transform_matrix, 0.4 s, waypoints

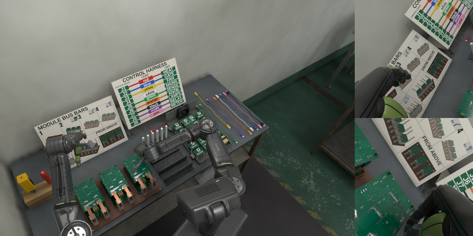R 513 -172 130, -2 -24 -97, 100 -4 -1, 0, tips 15 37 124, 17 51 126, 7 44 68, -10 41 61, -21 40 55. L 618 75 381, -1 0 -100, -70 71 0, 96, tips 15 22 118, 21 -115 119, 4 -115 120, -13 -116 116, -28 -113 96. Base. Camera -29 294 1339, 37 -51 -78, -77 -64 5
right matrix: 0.042 0.999 -0.018 0.513 0.971 -0.045 -0.236 -0.172 -0.236 -0.008 -0.972 0.130; gripper: 0.000; thumb: 0.015 0.037 0.124; index: 0.017 0.051 0.126; middle: 0.007 0.044 0.068; ring: -0.010 0.041 0.061; little: -0.021 0.040 0.055
left matrix: -0.715 -0.699 -0.007 0.618 -0.699 0.715 -0.001 0.075 0.005 0.004 -1.000 0.381; gripper: 0.096; thumb: 0.015 0.022 0.118; index: 0.021 -0.115 0.119; middle: 0.004 -0.115 0.120; ring: -0.013 -0.116 0.116; little: -0.028 -0.113 0.096
base: 0.000 0.000 0.000

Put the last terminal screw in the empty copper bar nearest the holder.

right matrix: -0.039 0.998 -0.050 0.518 0.880 0.011 -0.474 -0.152 -0.473 -0.062 -0.879 0.132; thumb: 0.015 0.041 0.123; index: 0.018 0.047 0.124; middle: 0.007 0.044 0.069; ring: -0.010 0.041 0.060
left matrix: -0.715 -0.699 -0.006 0.618 -0.699 0.715 -0.001 0.075 0.005 0.004 -1.000 0.381; index: 0.020 -0.115 0.119; middle: 0.004 -0.115 0.121
